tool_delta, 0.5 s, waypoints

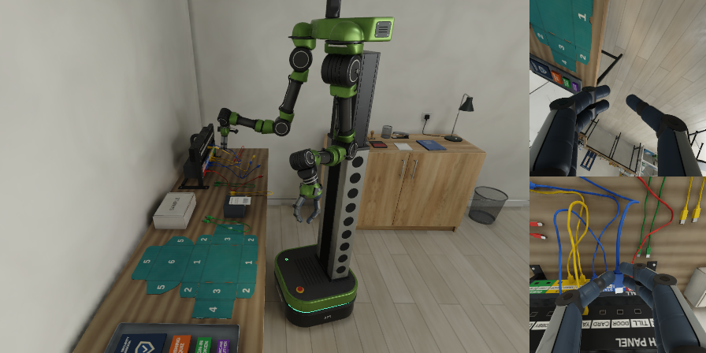R -266 700 1753, -11 99 0, 4 0 -100, 7, tips 0 -12 145, 12 10 146, -12 13 147. L 153 685 944, -24 88 -41, 93 33 17, 22, tips 0 20 146, 12 -19 147, -12 -19 147. Base. Camera 1706, 0 46 89, 100 1 0

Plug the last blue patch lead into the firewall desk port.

R466500603502500500493t500509497i500493497m500491497 L500500500500500500499t500500500i500500500m500500500 B500500500
